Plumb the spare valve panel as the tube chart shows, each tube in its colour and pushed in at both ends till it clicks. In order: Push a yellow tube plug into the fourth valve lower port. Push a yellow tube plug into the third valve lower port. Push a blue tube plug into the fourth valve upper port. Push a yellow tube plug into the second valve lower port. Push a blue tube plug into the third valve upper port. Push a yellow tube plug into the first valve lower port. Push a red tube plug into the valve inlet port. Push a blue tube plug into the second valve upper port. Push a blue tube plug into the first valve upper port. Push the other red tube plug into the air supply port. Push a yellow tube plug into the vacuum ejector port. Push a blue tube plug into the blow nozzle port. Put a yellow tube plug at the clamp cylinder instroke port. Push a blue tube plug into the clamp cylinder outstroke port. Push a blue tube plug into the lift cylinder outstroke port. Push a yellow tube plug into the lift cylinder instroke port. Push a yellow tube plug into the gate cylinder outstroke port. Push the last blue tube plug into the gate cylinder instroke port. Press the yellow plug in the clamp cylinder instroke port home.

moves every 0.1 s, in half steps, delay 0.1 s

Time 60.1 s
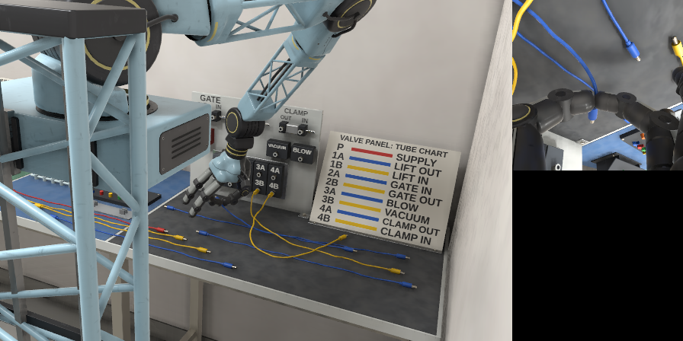C520 R479648580478596518412488453000t500485659i530595676m500505662r470595677e539495504

R454468454497524503500t500516489m500475480e449424523
R468468461497528503500e472444506
R485468468497534505500t500516489e516478477
R502470476499538506500e553506453
R540476504499542506500e555514452
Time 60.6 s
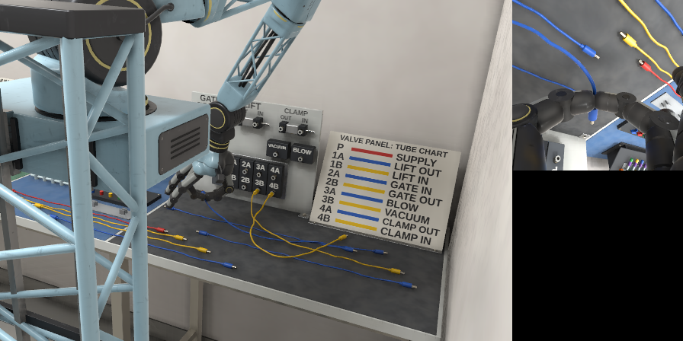C520 R470639569480596522404485476000t500485659i530595676m500504662r470595677e531478506

R580484534499544506500i500499500e543510459
R608494557499542506500e533508467
R618500566499538506500e532516471
R619502568501534504500e533530473
R613502569501530504500e533540475
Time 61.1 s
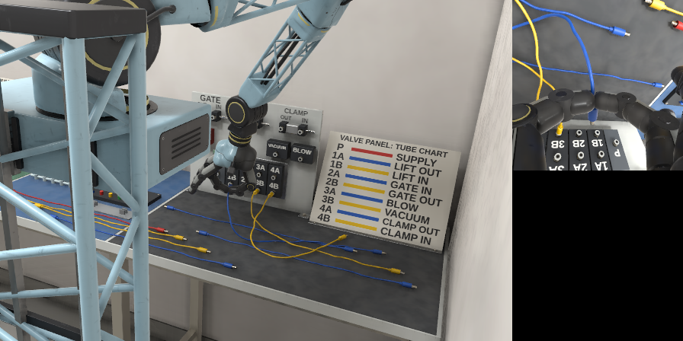C520 R489636577484595527403480511000t500485659i530594676m500504661r470595677e542481496

R592506570501524502500e524548487
R570512568501516502500t500515490m500477482r500499500e515552497
R546514563502508500500t500513492i500499501m500480486e506552508
R530514553t500514491m500478484e499542512
R513506532t500516490i500500501m500476482e495520511
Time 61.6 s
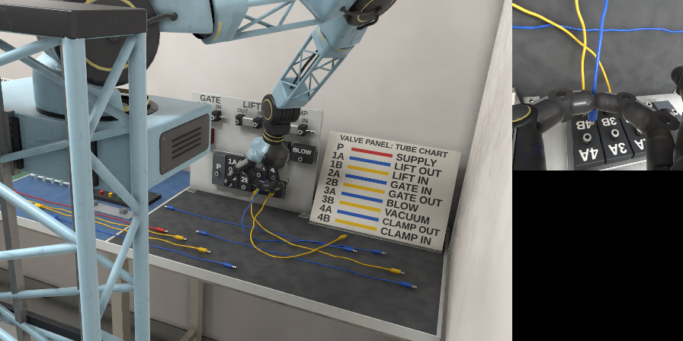C520 R511638594486595529407477529000t500485659i530594676m500504662r470594677e548494492

R503502511t500514491m500478484e497504505
Rt500511493i500498500m500483488r500499500e497496503
R500500498t500508495i500499500m500487491r500498501
Rr500499500
Rr500501500
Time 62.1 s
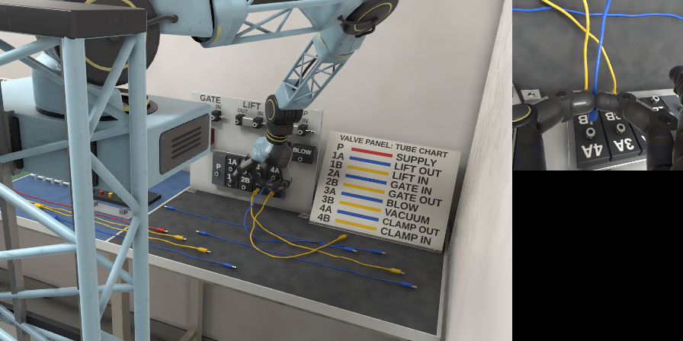C520 R513639598487594530407478529000t500485659i530592677m500505662r470593677e548497494

hold
R504496507496502501500i500501500
R510494519489502502500
R510492525489500503500r500501500
R507496522493500502500
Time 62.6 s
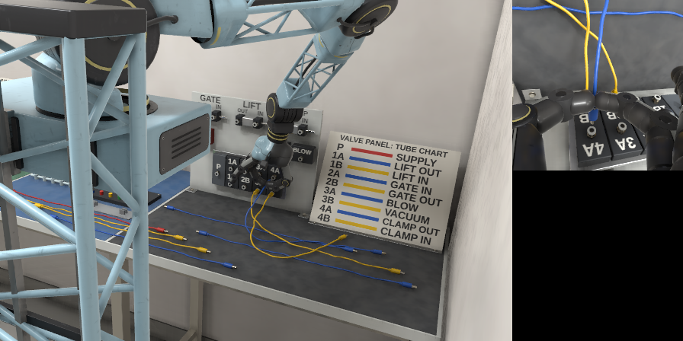C520 R514639600487595527407478531000t500485659i530594677m500505662r470594677e548499494

R506500516
R505502514
R503502511
R502500509r500500499
R502498507
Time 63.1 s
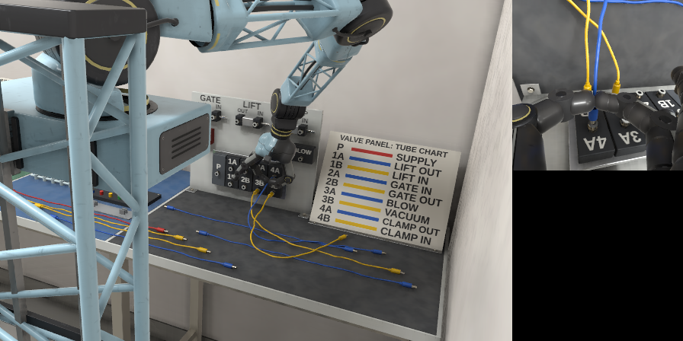C520 R515639604486596524407478531000t500485659i530594677m500505662r470595677e547503496

Rt500509495i500500499m500486491
R503500505t500510494m500484489
Rt500512493m500481487
Rt500513492m500479485
Rt500515491m500477483
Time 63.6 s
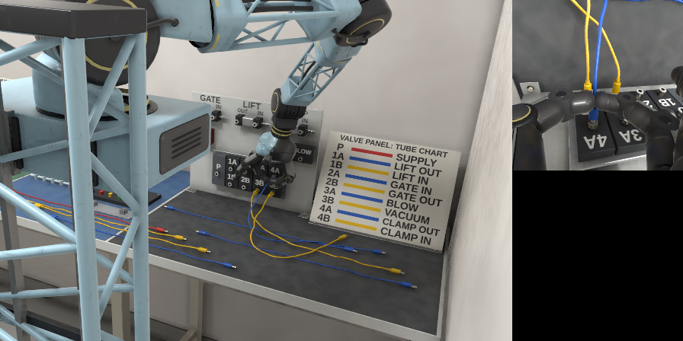C520 R515638605486596524407478531000t500485659i530594676m500505662r470595676e547503497

Rt500516489m500475480
hold
Rt500516489
hold
R502500509502500499500
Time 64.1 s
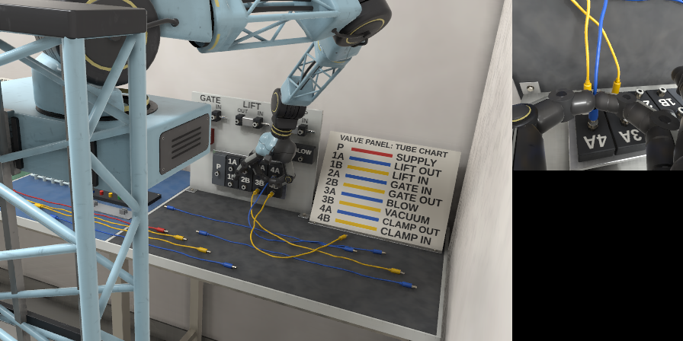C520 R515638605486596524407478531000t500486659i530594676m500505661r470595676e547503497

R504500515509502496500
R507498520
R509496521
R509496521m500475481e502516499
R506500516502500500500e502512499
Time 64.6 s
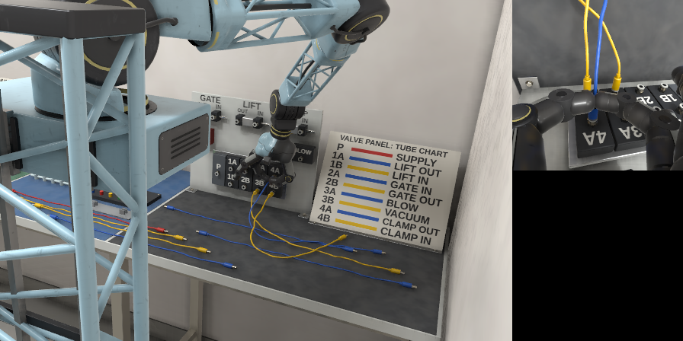C520 R516638607488595528407479531000t500486659i530594676m500505661r470595676e546502497

R505498505e503500497
R499498494e503492497
R498498491
hold
R499498496t500515491i500500501m500477483r500499501
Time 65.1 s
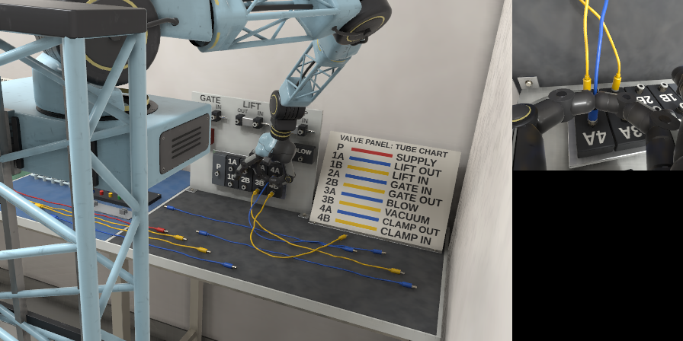C520 R516638607487595529407478531000t500486659i530594676m500505661r470595676e547502497

Rt500516489m500475481
hold
Rt500513491i500504498m500480484r500505498
Rt500503496i500515491m500496493r500517491
Rt500494500i500524485m500512498r500521488
Rt500491501i500521486m500515499r500519488
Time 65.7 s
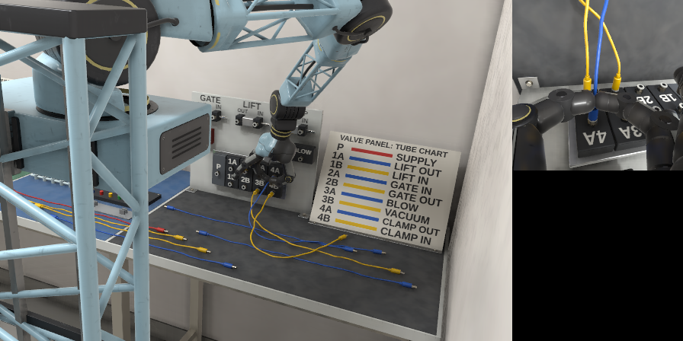C520 R516638606487595529407478531000t500486659i530600674m500506661r470601674e547502496

Rt500491500i500514490m500515501r500514489
Rt500495500i500509493m500508501r500510492
Rm500502500
hold
hold
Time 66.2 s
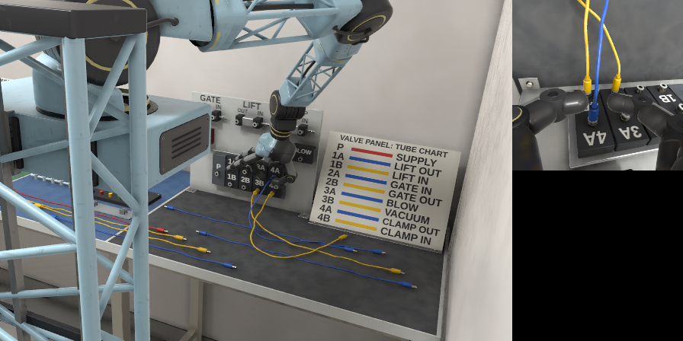C520 R516638606487595529407478531020t500477658i530625657m500521660r470624658e547502496

hold
R500500502
hold
R496490491500502500500
R492474475500504500500
R485460461500514498500
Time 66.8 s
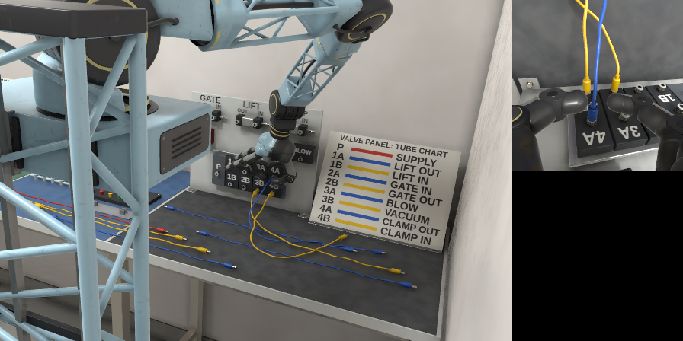C520 R515637605488595529408478532020t500477658i530625657m500521660r470624657e547501496

R478456454499528498500
R472458454499534498500
R470474456499534498500
R467492459499530498500
R468500461499528498500
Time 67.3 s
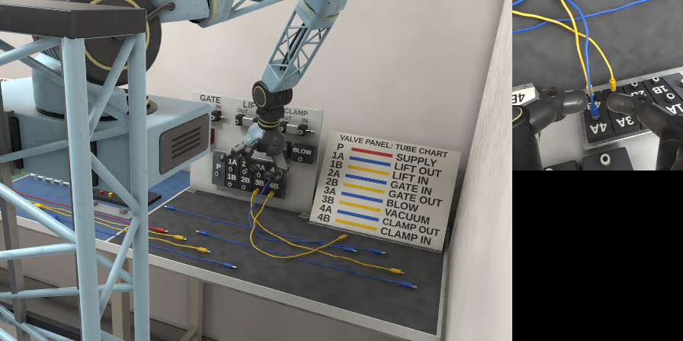C520 R509628594497595531418480553020t500477658i530625657m500521660r470624657e538477499

R468500463499528498500
R464504460497530497500e471480516
R461510458497532497500e494502507
R459518455497532497500e501512506
R457516457499532498500
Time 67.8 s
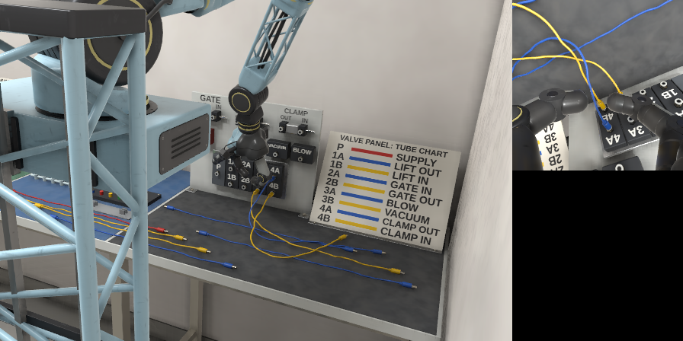C520 R501630584507595529434482573020t500477658i530625657m500521660r470624657e527468505

R446520450499536498500
R439522438499546498500
R429528427497552497500
R423532419495558497500
R415532418495562497500e476552539
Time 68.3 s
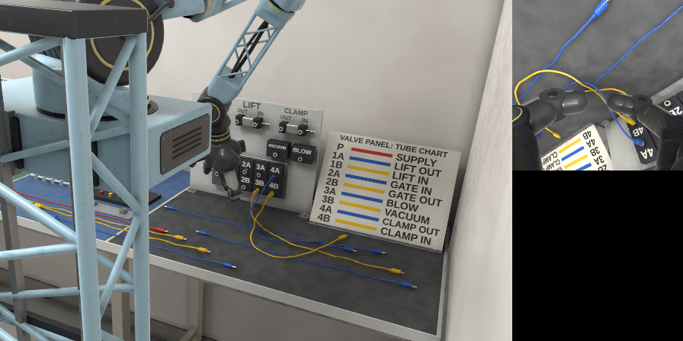C520 R486635568519596523466485593020t500477658i530625657m500521660r470624657e525473509

R418536416494564499500
R424544422494564499500
R438558435494562499500
R454566454494556499500e477584536
R476560473494544499500e493574521
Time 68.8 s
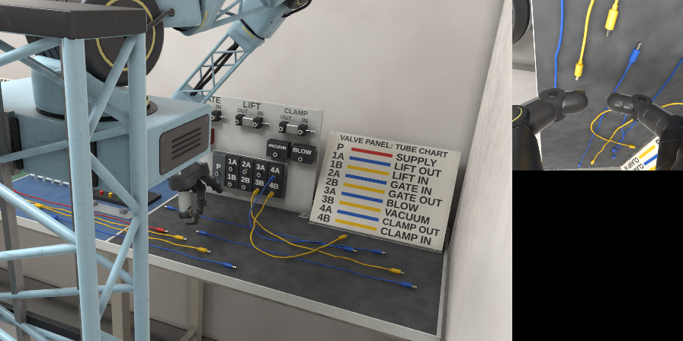C520 R468647549528596506520488597020t500477658i530625657m500521660r470624657e519488519

R491544487496528501500e500552510
R499524496498514501500
R500508500500504500500
hold
hold
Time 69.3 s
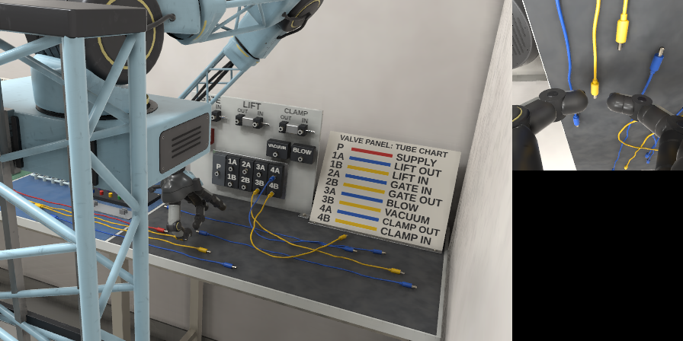C520 R466655547529596498537491592020t500477658i530625657m500521660r470624657e517500523

R509524498t500503500m500498500
R515546497t500503499i500499501m500497499r500499500
R515560497t500506497i500497503m500492496r500497503
R512552501502498500500t500500499i500499500m500499500r500501499e506542499
R504542499t500503499i500499501m500496499r500498502
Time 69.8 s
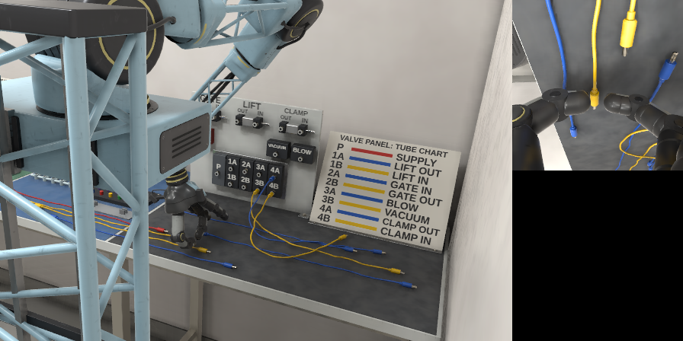C520 R468663546529596498537491592011t500481657i530623658m500516658r470623658e517505523

R502528500502500500500t500499501i500502498m500502502r500501499
R500514500r500503497
Rt500498502
Rt500498503i500503497
Rt500497504r500504496
Rt500499503i500503497m500499501r500503497
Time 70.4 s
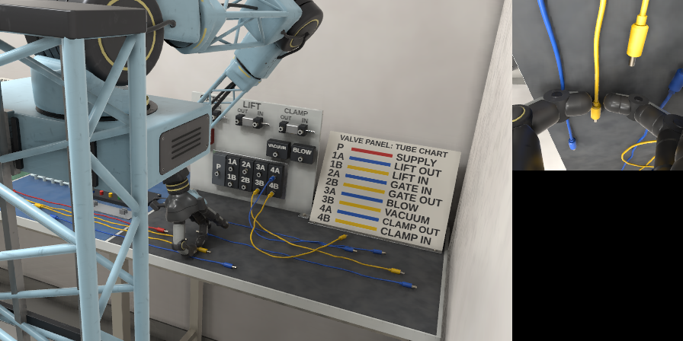C520 R469668546528596498537491593012t500482656i530622660m500517660r470622660e518510523

Rt500503502m500496500
R500504502m500495500
R501502502t500503502m500495500
Rt500503501m500495500
Rt500503501m500495500
Rt500504501m500495500
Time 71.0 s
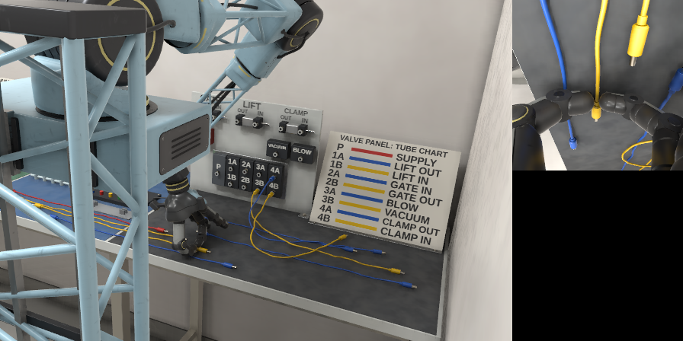C520 R469667546528596499537491593004t500484657i530621660m500511660r470621660e518510523

Rm500495500
Rt500504501m500495500
Rt500505498i500502498m500491495r500502498
Rt500511494i500499501m500482488r500499501
Rt500516490i500495504m500475482r500495504
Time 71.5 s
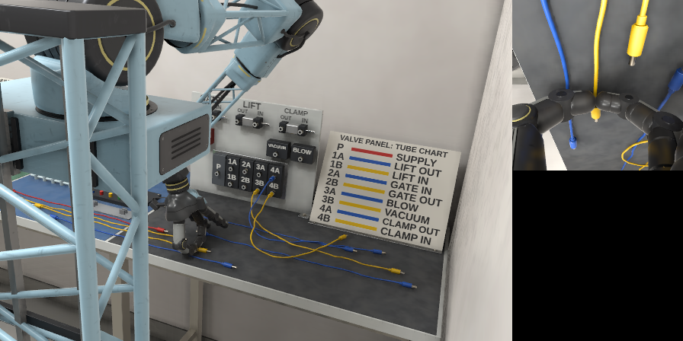C520 R469667546528596499537491593000t500486658i530620661m500507661r470621660e518510523

Ri500493505m500476482r500493506
Ri500492506r500492506
Ri500492505r500493505
R501498502i500492505
R501488502i500492505r500499501
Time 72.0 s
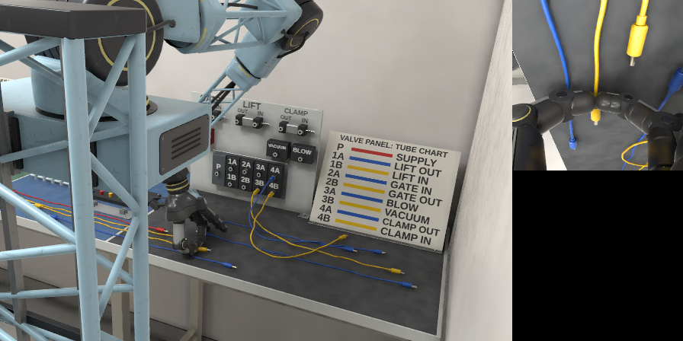C520 R469667546528596499537490592000t500486658i530613667m500507661r470609669e518510523

R500474500i500492505m500476482
R500460498t500513492i500492505m500480486r500501499
R500450498t500509495i500492504m500485490r500498501e513460489
R500446500t500508496m500487492
R500464500r500496502
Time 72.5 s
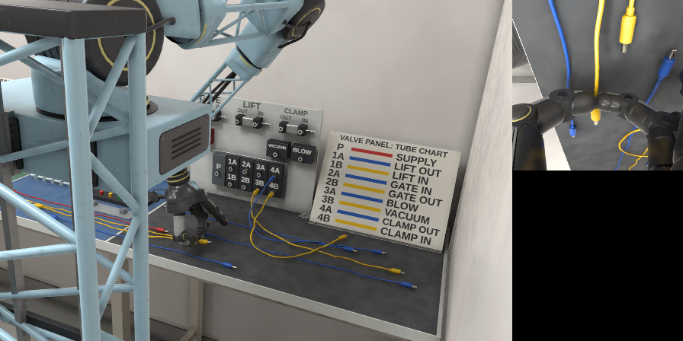C520 R469660546528596499537490592000t500486658i530601674m500507661r470607671e519503522

Rt500509494i500497501m500485490
Rt500509495i500497501m500486491r500497502
R500500500t500508496i500497501m500487492r500497502
Rr500498501
Rr500500499
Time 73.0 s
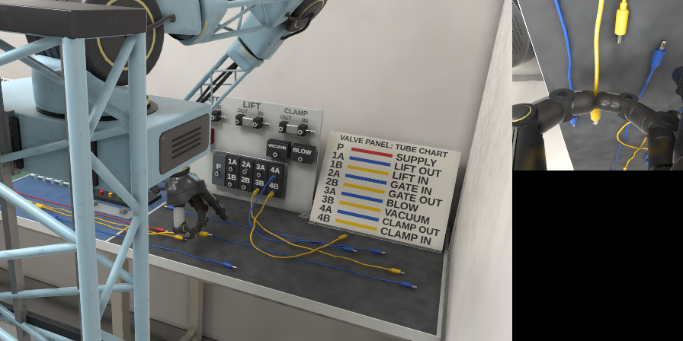C520 R469655546528596499537490592000t500486658i530595676m500507661r470602674e519500521

hold
R504500499r500498501
R524492494498494501500t500508495r500495502
R549484485498488501500
R580472474497480503500t500509495m500486491e553452451
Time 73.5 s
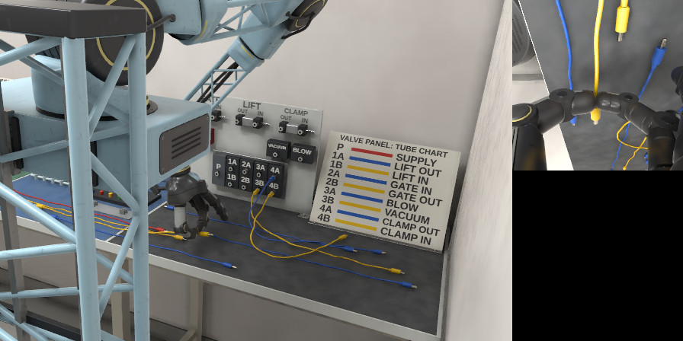C520 R470655546528596499536491593000t500486658i530594676m500507661r470599674e520499521

R605466468495476505500t500510494m500483489r500498501e568440434
R618460465495472505500t500512493m500481487e567430426
R620458463495472505500t500513492m500479485e560426422
R619460461493472502500t500515490m500477483e554428421
R618460463493472502500t500516489m500475481
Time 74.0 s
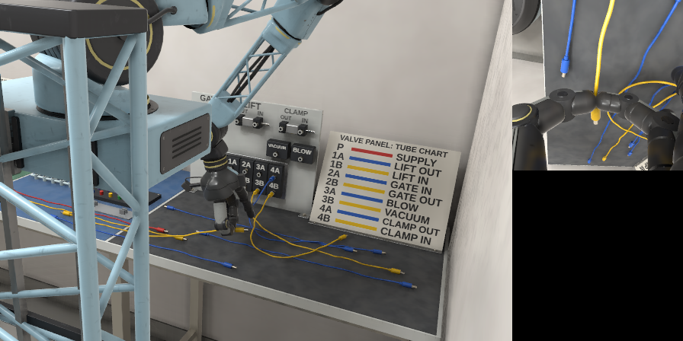C520 R495646538525597501515495599000t500487658i530594676m500507661r470595676e535483505

R620458463493472502500
R620458463491472502500
R620458463491472502500e521436431
R617460467492472500500e513440439
R609464477492468500500e481434475
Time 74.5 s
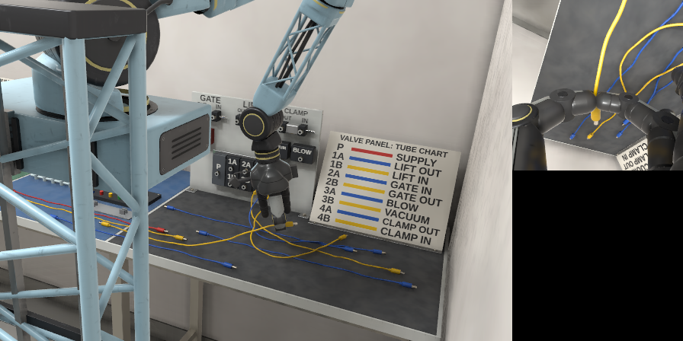C520 R525636529522598501489501599000t500487658i530594676m500507661r470595676e543465486

R595468492490462500500e451436515
R550480533488456499500e444464544
R498500567488454499500
R453516591488458499500
R427526597490464498500
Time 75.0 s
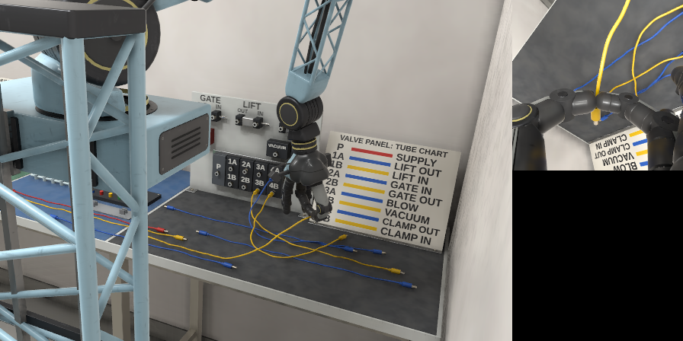C520 R543630532521598500456509589000t500487658i530594676m500507661r470595676e535455488

R414528599493470496500e459546574
R411530596495472497500t500515490m500475482e458548570
R413528594495472497500t500512492i500498501m500480486r500498501e457550568
R415528595495472497500t500509495i500496501m500485491r500496502
R413528596495472497500t500508495i500498501m500487492r500498501
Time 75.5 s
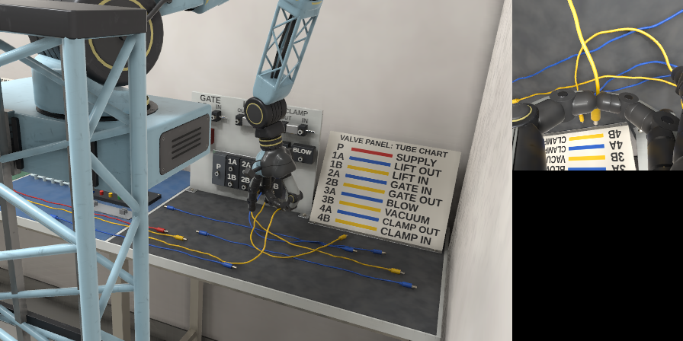C520 R523637556523597499433516573000t500487658i530594677m500507661r470594676e525467506

R413530596495472497500i500501500
R413530594495472497500t500509494m500485490r500502499e447558557
R416528593495472497500t500511493i500502499m500483488e448562553
R417528595497472495500t500512492m500480486e442562552
R419528596497472495500t500514491m500478484e436560550
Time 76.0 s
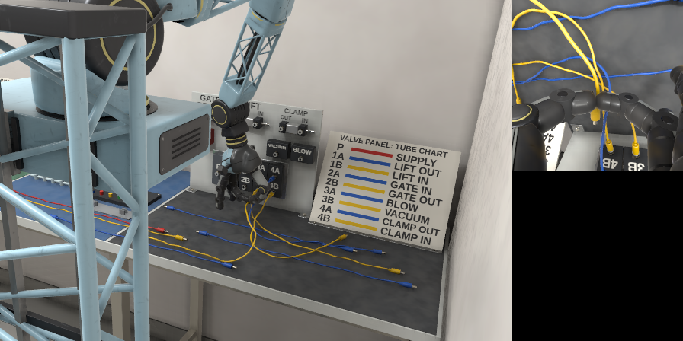C520 R501645580526597500418522553000t500487659i530593677m500507661r470593677e512482522

R436530594497476495500t500515490m500476482e444564542
R464526588499484498500t500516489m500475481e459566533
R494522575500490498500e477556519
R510516560
R511512538
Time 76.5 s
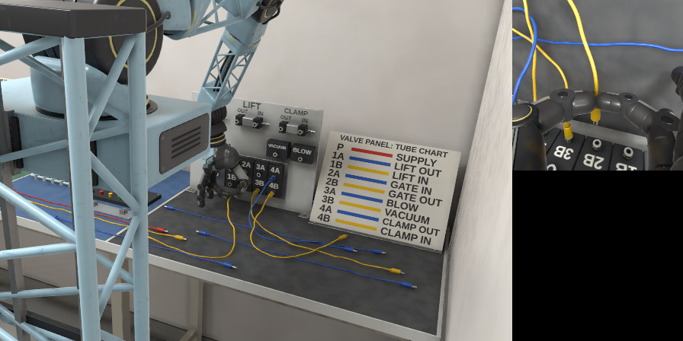C520 R488652603529596501411526537000t500487658i530594676m500507661r470594677e500498532

Rm500475482
Rt500514491m500477484
R502498499t500511493i500498501m500482488r500498501
Rt500508495i500497501m500487491
Ri500499501r500499500
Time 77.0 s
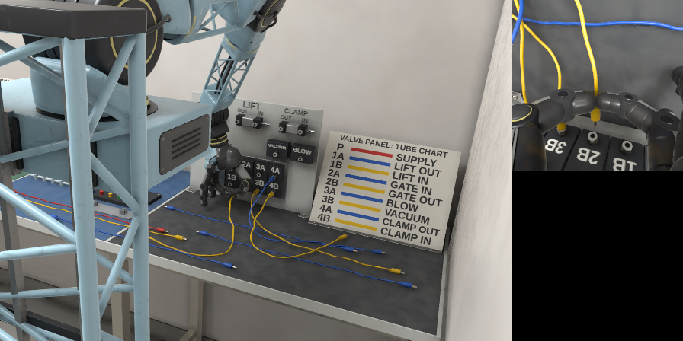C520 R490653608529596502411526537000t500487659i530594676m500507661r470594677e499502533

Rr500501499
R503498503502500500500i500501499
R507496512504500499500
R512494519506500499500
R511496521504500499500
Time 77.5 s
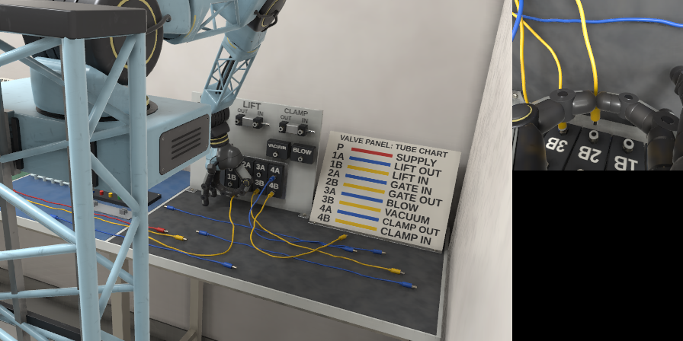C520 R491653609529596504411526537000t500487659i530593677m500507661r470594676e499502533

R510498519
R506502516
R505502512
R506500510
R504498507
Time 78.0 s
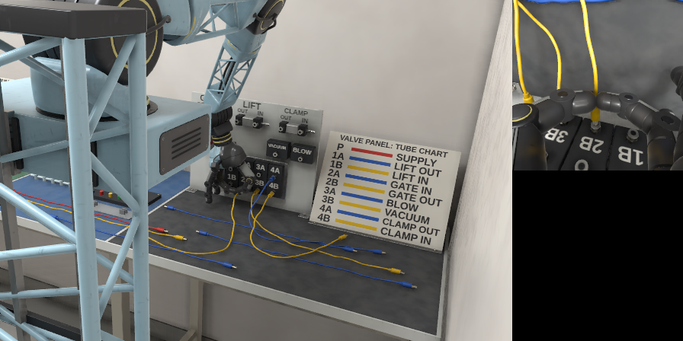C520 R493653614530595505411526537000t500487659i530593676m500507661r470594676e499504533

R502498509t500509494i500501500m500485490r500501500
Rt500511493m500482488
R502498507t500512492m500480486
Rt500514491m500478484
Rt500515490m500476482
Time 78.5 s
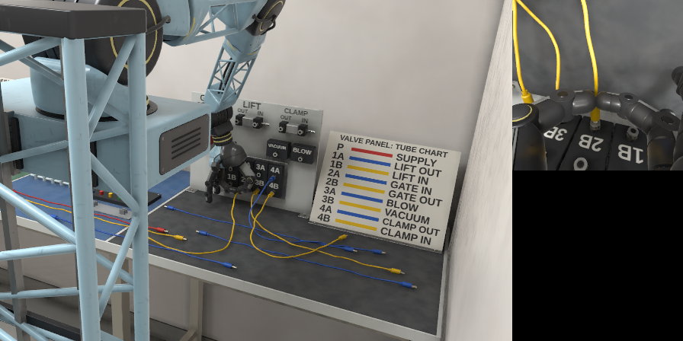C520 R493653615530595505411526537000t500487659i530594676m500507661r470595676e498504533

Rt500516489m500474481
R503498505504498499500
R503492505514496495500
R502488507518496492500e490464500
R503488511
R506496516505498497500
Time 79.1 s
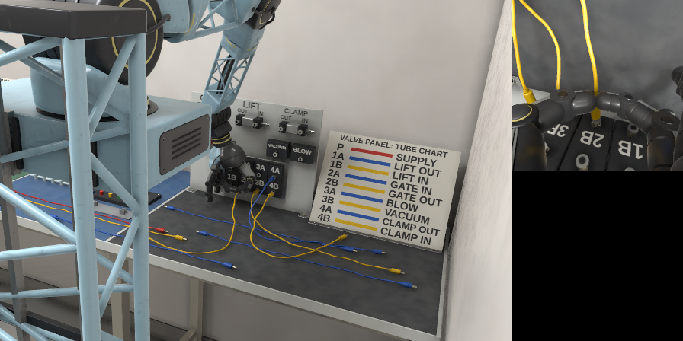C520 R493652615532594513411525538000t500487659i530594676m500507661r470595676e497500533

R507496520
R509494523
R509494523
R506494516
R503494505
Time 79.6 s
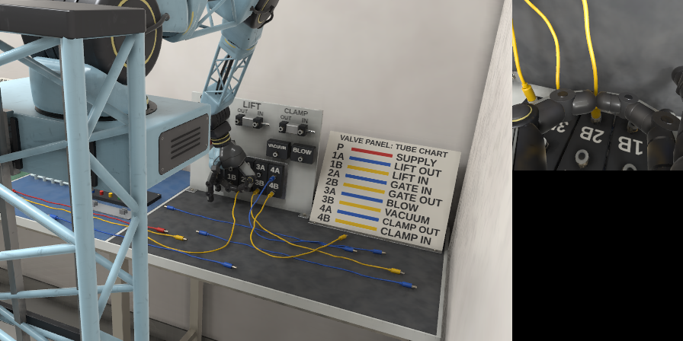C520 R493652616533593514411526538000t500487659i530594676m500507661r470595676e496501534

R499494498
R499494496
hold
hold
Rt500517489
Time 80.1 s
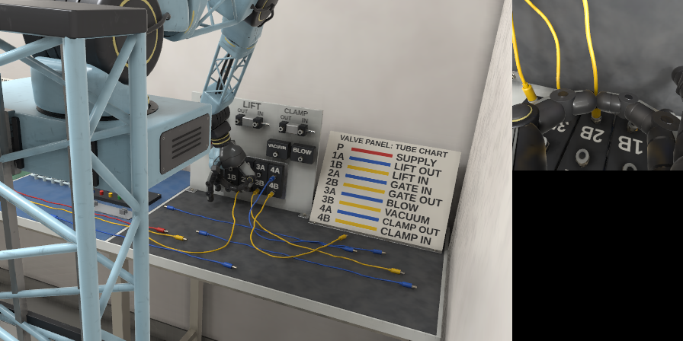C520 R493652616533593515411526537000t500487659i530594676m500507662r470595676e496500534

Rt500513491i500505498m500479484r500504498
Rt500503495i500517491m500494492r500517491
Rt500493499i500519489m500509497r500517491
Rt500490500i500520487m500513498r500519487
Rt500489501i500516488m500514500r500514490
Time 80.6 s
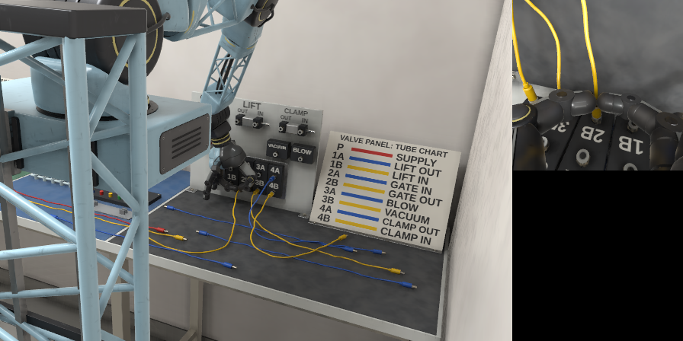C520 R493652616533593515411526537003t500485657i530611667m500511659r470610668e496500534

R500500500t500494500m500508501r500512490
Rt500498500m500502501
hold
Ri500501499m500499500
hold
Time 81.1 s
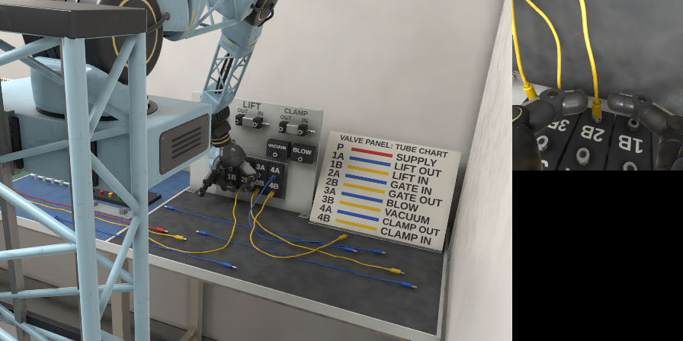C520 R493651616533593515411526537020t500477658i530624657m500521660r470624657e496499534

hold
hold
R496490491500498502500
R491476477500494502500
R486460464501480504500
R480452454502462507500e534422469
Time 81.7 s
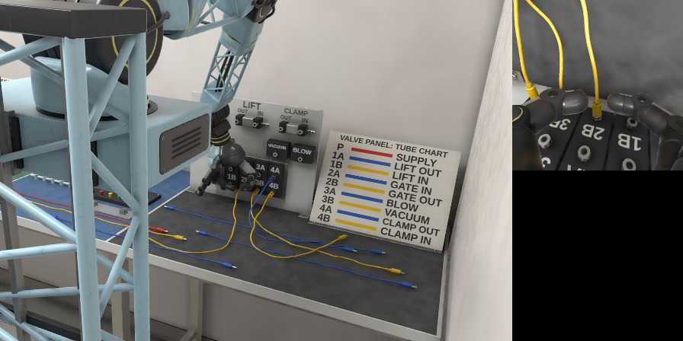C520 R493649614532593515410525536020t500477658i530624657m500520660r470624657e497496533

R468454455503448511500e544426463
R453466464503442515500e541446467
R435482478501440515500e533470475
R422494491499438514500e529496484
R418502499497440514500e527514490
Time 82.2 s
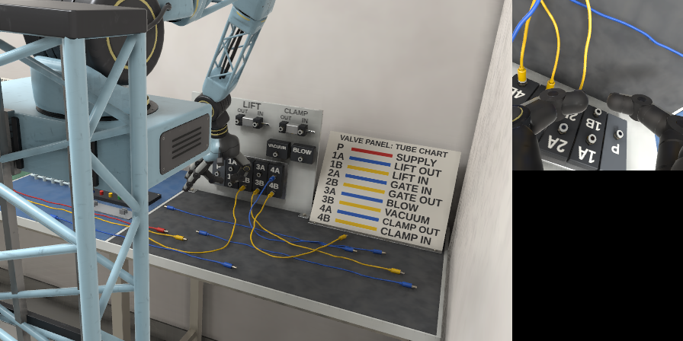C520 R482640605514595528401516495020t500477658i530624657m500520660r470625657e505480526

R421506501497442514500e535532490
R425508504495446513500e548554487
R429510503495448513500e550566488
R431510504495450511500e546572489
R436512503493452511500
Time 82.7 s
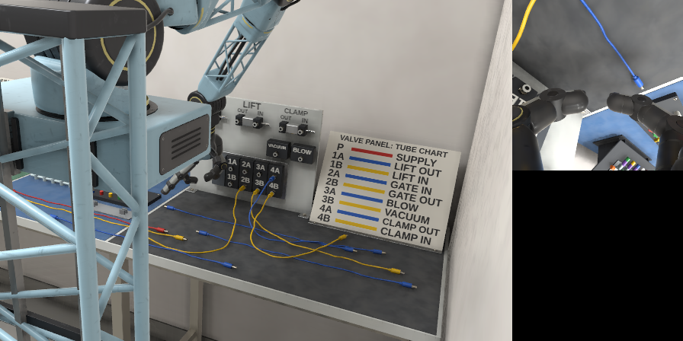C520 R462641605491596525415505448020t500477658i530624657m500520660r470625657e513489523

R440518502491452510500
R452526503492450508500
R460538503492448508500
R469544501492450508500
R480544499492460506500
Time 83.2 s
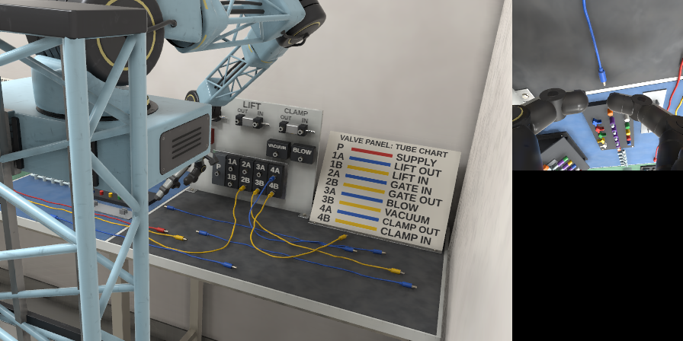C520 R448647605476596510446495416020t500477658i530624657m500520660r470625657e519511522

R490536500495470503500
R496520499498484501500
R500508500
hold
hold
